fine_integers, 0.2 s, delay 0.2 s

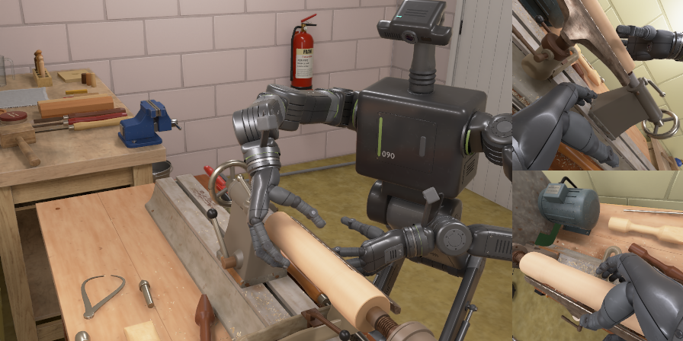R 681 79 1086, -18 79 -58, 82 -21 -54, 76, tips 15 2 125, 21 92 126, 4 92 125, -12 93 122, -28 94 107. L 511 47 1006, 5 -100 -6, -97 -6 22, 96, tips 15 12 123, 21 -106 124, 4 -106 125, -13 -107 122, -28 -104 102. Camera 1369 523 1548, -73 -57 -38, -62 79 0
68141,7934,108643,-19052,-11281,-3502,7589,1493,151,12453,2065,9237,12555,417,9243,12546,-1249,9271,12156,-2778,9412,10741,51092,4674,100642,13900,-10540,10535,9600,1506,1197,12309,2110,-10565,12424,396,-10618,12530,-1254,-10691,12154,-2815,-10437,10222

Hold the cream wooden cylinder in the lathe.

68133,9949,107090,-19069,-11277,-3516,5224,1498,1393,12454,2063,7972,12555,418,7851,12547,-1247,7874,12156,-2773,8068,10873,53671,1111,100800,13903,-10549,10546,9600,1503,1196,12309,2112,-10564,12424,395,-10617,12530,-1257,-10692,12153,-2817,-10436,10223
